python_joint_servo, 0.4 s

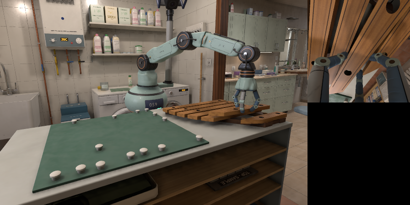R joints -18 63 45 -2 69 23, 652 206 73, -1 -1 -100, 100 -9 -1, 53, tips 0 -37 147, 27 19 146, -28 19 147. Torso joints 317. Base. Camera 1203 -534 294, -88 42 -21, 43 90 -3
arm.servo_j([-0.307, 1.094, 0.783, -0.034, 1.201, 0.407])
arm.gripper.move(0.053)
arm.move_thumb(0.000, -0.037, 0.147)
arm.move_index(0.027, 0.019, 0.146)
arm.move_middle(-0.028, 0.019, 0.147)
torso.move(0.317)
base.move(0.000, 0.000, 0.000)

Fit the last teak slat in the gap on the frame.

arm.servo_j([-0.352, 1.261, 0.467, -0.028, 1.342, 0.352])
arm.gripper.move(0.039)
arm.move_thumb(0.000, -0.012, 0.139)
arm.move_index(0.023, 0.005, 0.143)
arm.move_middle(-0.023, 0.004, 0.143)
